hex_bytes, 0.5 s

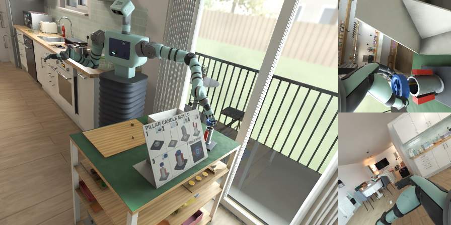R -750 393 1439, 34 20 -92, -94 -3 -35, 81, tips 13 -10 103, 18 89 104, 3 90 105. L 353 546 1146, 44 88 20, -40 0 92, 53, tips 12 -6 105, 20 -72 105, 5 -72 105. Base. Camera 723, 7 42 91, 99 -16 0

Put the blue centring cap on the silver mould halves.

80080080080080080000080080080080080080080080080080A7A384082D811808854800800800800800800800800800800800800
